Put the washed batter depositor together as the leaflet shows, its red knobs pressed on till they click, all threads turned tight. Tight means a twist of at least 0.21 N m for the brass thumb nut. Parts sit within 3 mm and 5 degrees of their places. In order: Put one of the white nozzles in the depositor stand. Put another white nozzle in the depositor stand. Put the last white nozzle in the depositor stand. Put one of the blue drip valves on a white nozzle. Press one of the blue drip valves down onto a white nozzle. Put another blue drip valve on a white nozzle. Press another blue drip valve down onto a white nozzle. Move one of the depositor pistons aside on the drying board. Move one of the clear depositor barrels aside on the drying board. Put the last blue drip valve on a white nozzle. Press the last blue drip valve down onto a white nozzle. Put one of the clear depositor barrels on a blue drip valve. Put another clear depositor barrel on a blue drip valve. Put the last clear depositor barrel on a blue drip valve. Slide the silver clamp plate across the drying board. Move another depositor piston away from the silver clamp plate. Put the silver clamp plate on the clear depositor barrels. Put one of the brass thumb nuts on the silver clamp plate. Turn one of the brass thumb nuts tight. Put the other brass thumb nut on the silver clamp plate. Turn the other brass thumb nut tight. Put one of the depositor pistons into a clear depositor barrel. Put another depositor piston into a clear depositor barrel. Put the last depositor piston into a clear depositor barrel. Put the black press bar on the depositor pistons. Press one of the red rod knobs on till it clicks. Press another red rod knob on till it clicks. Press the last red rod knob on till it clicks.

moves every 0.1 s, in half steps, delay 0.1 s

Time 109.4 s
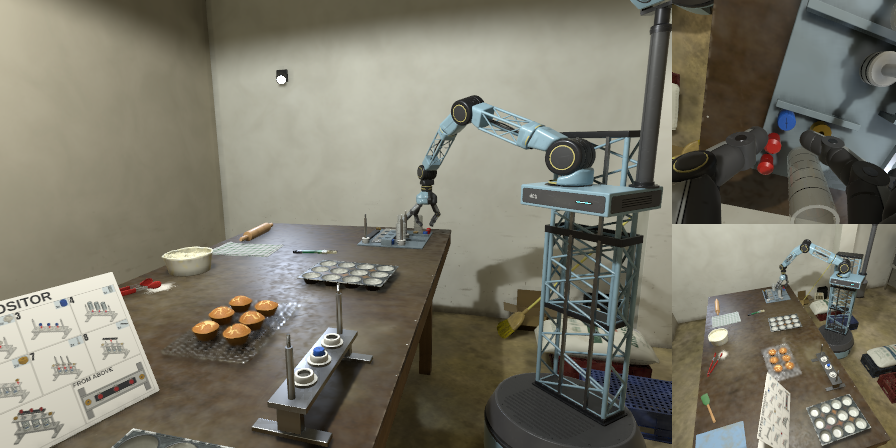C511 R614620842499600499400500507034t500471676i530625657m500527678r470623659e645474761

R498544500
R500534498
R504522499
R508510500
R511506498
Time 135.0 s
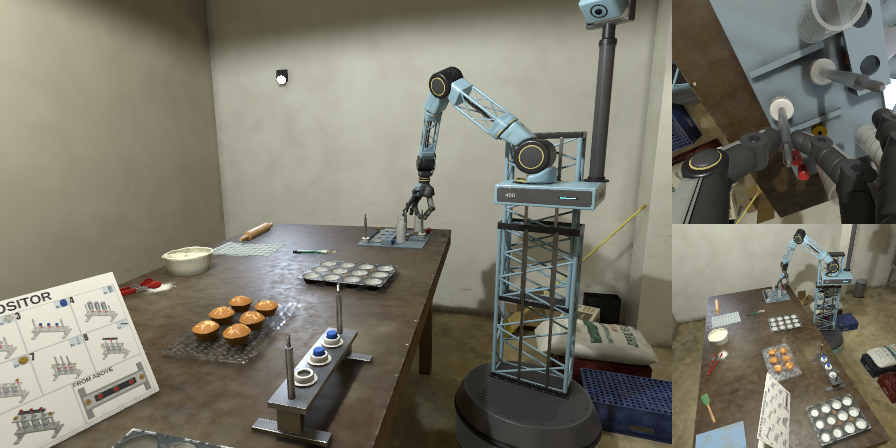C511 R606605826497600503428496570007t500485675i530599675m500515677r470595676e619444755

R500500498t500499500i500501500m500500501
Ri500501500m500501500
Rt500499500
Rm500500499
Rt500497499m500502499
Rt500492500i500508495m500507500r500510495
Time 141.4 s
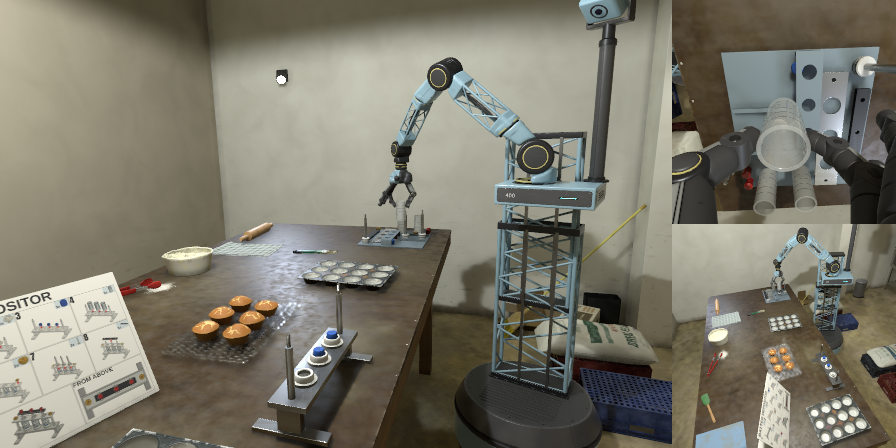C511 R576583811499600500408499540044t500465675i530601673m500532678r470604672e614436734

R508458586498486498500
R507480602498484500500
R509498604500482500500r500497501
R509514602500482500500
R508534596500484500500r500497501
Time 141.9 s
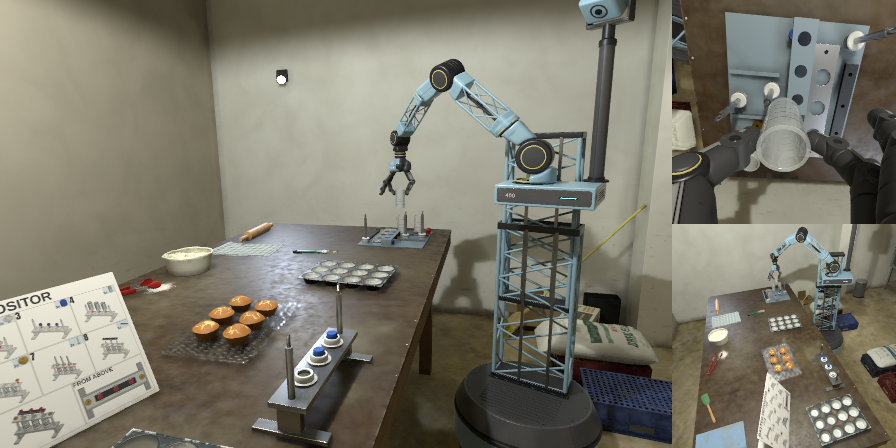C511 R577573832500600499404500528044t500465675i530595676m500532678r470599674e617439745

R508550590502484502500r500496501
R506566569502488502500
R504582540502494500500
R499596514
R498598502e479552524
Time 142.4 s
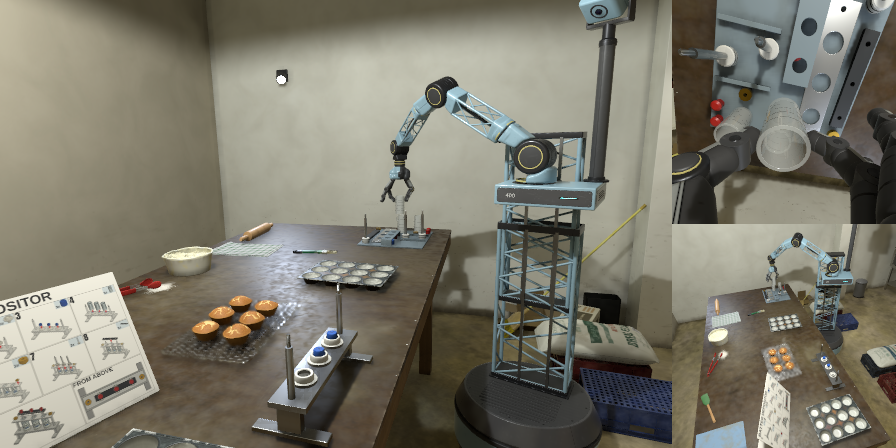C511 R579590853500600499401501516044t500465675i530595676m500532678r470594676e614458765

R500586498e480546518
R500568498e486536516
R500550498e493526513
R500538498e496522511
R500532498e494520509
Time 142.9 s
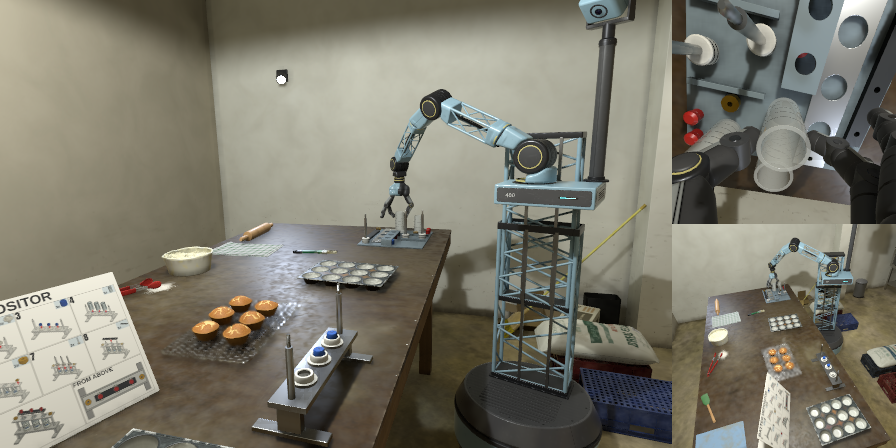C511 R579609853500600499401500516044t500465675i530595676m500532678r470594676e611466769

R500528500e494516507
R500520500e497512505
Re498506502
hold
hold
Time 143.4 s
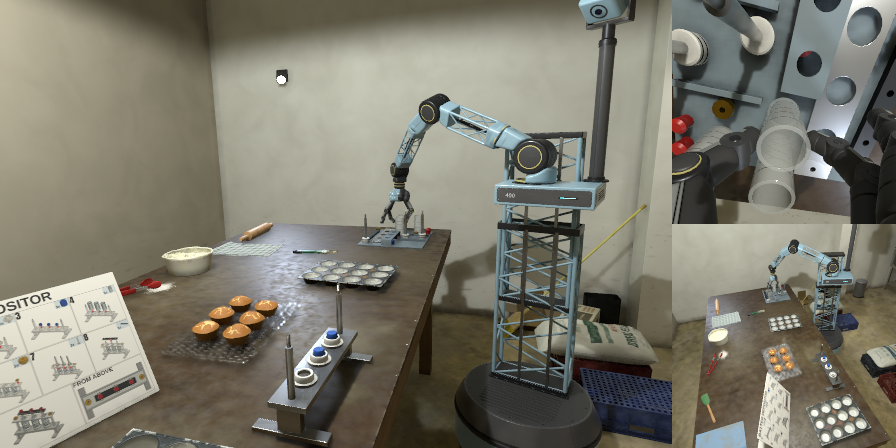C511 R579615853500600499401500516044t500465675i530595676m500532678r470594676e610470771

hold
Rt500512497m500482495
Rt500501500m500499500
Rt500499500m500501500
hold
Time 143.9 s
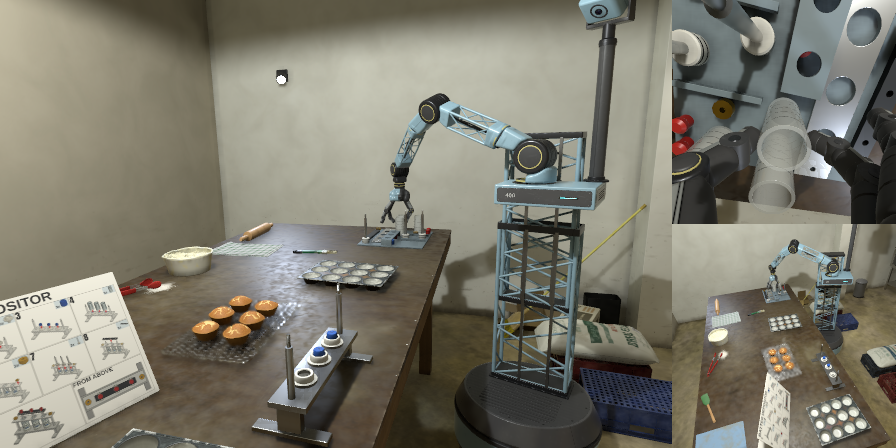C511 R579615853500600499401500516048t500463676i530595676m500535678r470594676e610470770

Rt500499500
Rt500499500i500502499m500500499r500502499
Rt500495500i500505497m500505500r500506498
Rt500490500i500516491m500510500r500517491
Rt500492500i500520488r500520489
Rt500496500i500519488m500504500r500519488
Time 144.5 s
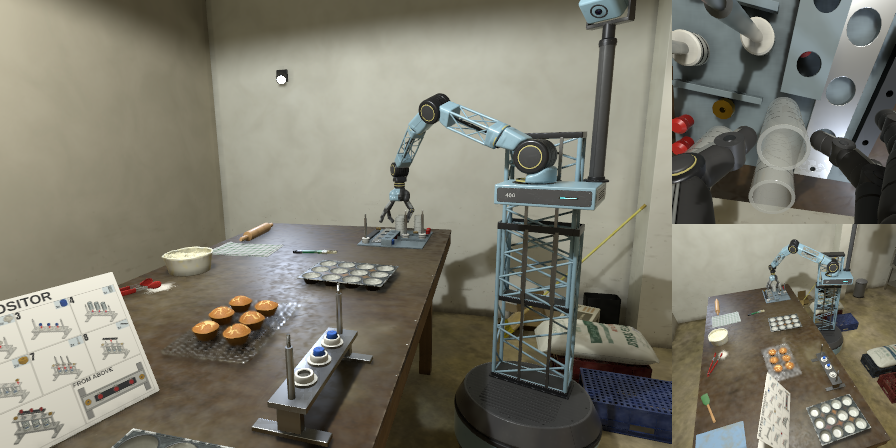C511 R579615853500600499401500516061t500457676i530605671m500541678r470606671e610470770

Ri500514490r500513490
Ri500509493r500508493
Rr500505496
Ri500503498
hold
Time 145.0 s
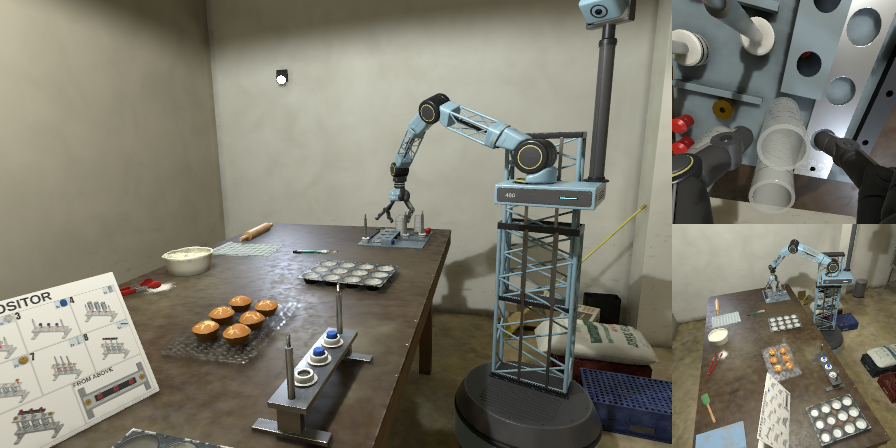C511 R579615853500600499401500516065t500455676i530623658m500543678r470622660e610470770

hold
R500486500
R500472500
R500460500i500502498
R500456498
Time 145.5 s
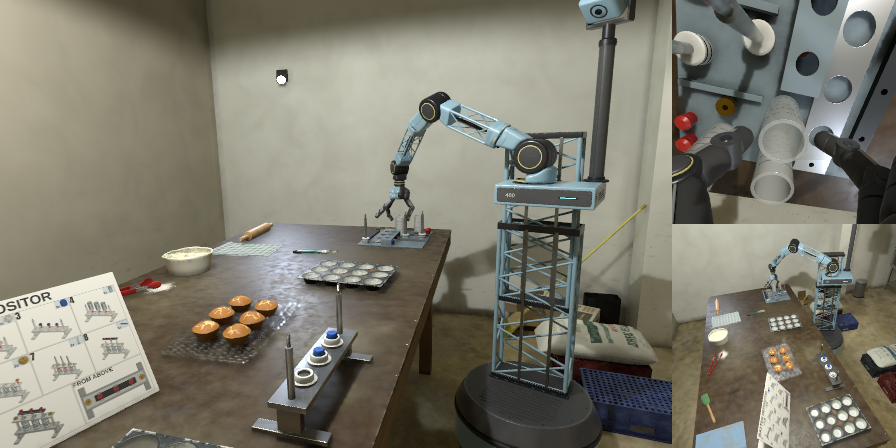C511 R579610853500600500401500516065t500455676i530623658m500543678r470625657e611467769

R500460500
R502472500
R502486500
hold
hold
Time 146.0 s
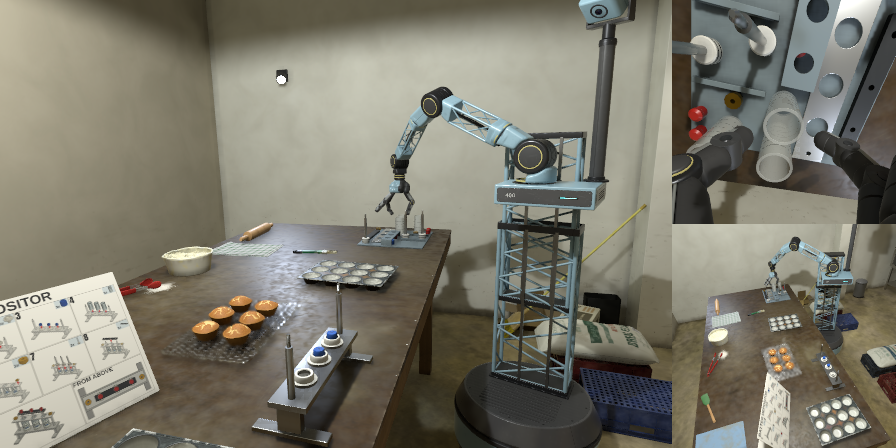C511 R579604853500600499401500516065t500455676i530623659m500543678r470625657e612463768

hold
Rm500524500
R500498500m500520501
Rm500526498
Rm500526495
Rm500526494
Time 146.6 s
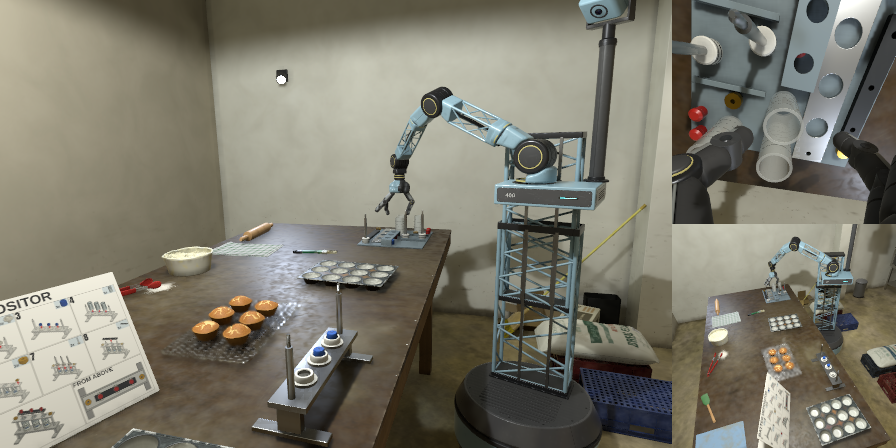C511 R579604853500600499401500516091t500455676i530623659m500569678r470625657e612463768

Rm500524493
Rm500518494
Rm500514495
Rm500511496
Rm500509497
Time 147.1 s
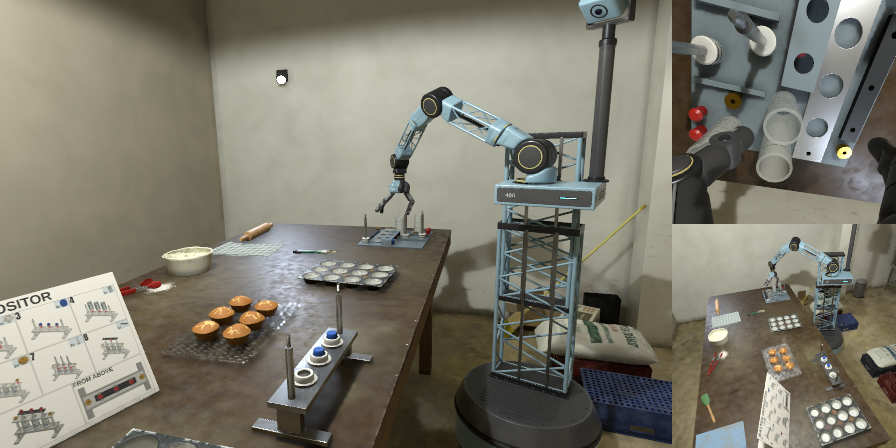C511 R579604853500600499401500516123t500455676i530623659m500601669r470625657e612463768

Rm500508497
Rm500508496
Rt500496500i500497502m500508496r500494505
Rt500520500i500489509m500508496r500483513
Rt500531498i500486510m500507496r500476516
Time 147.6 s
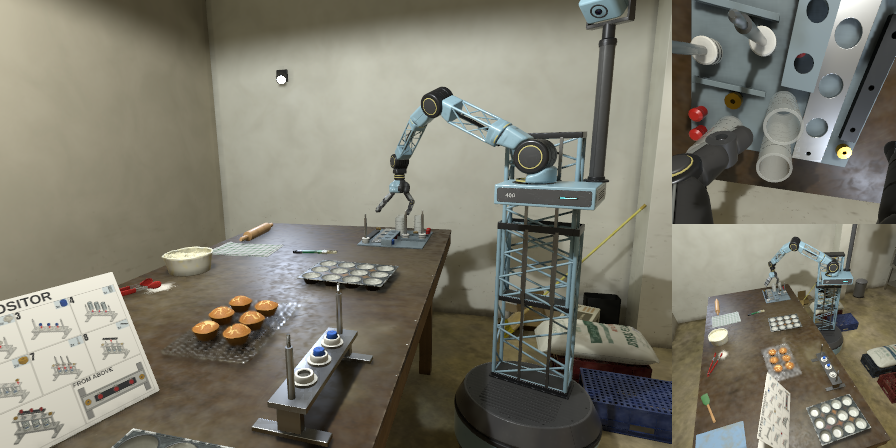C511 R579604853500600499401500516138t500454676i530619662m500615663r470621660e612463768

Rt500541486i500490507m500508495r500480512
Rt500541477i500475514m500507494r500474513
Rt500537474i500474512r500474511
Rt500531471i500474511r500473509
Rt500525472i500473508r500472507
